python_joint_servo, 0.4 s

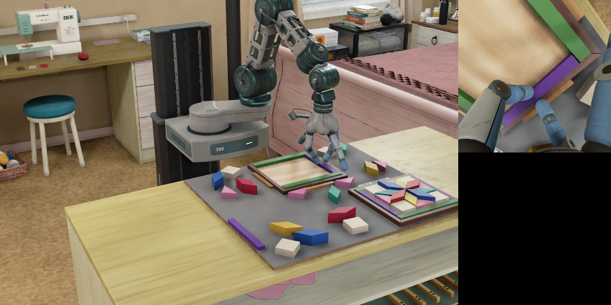R joints -73 59 13 125 0 43 -76, 413 231 43, 0 0 -100, 0 100 0, 12, tips 0 -16 158, 124 0 138, 0 16 158, -124 0 138. Torso joints 590. Base. Camera 1927 -815 825, -83 40 -38, 44 90 -3
arm.servo_j([-1.269, 1.035, 0.221, 2.174, 0.001, 0.750, -1.335])
arm.gripper.move(0.012)
arm.move_thumb(0.000, -0.016, 0.158)
arm.move_index(0.124, 0.000, 0.138)
arm.move_middle(0.000, 0.016, 0.158)
arm.move_ring(-0.124, 0.000, 0.138)
torso.move(0.590)
base.move(0.000, 0.000, 0.000)

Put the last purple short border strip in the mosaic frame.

arm.servo_j([-1.247, 1.031, 0.158, 2.150, 0.001, 0.837, -1.354])
arm.gripper.move(0.013)
arm.move_thumb(0.000, -0.016, 0.157)
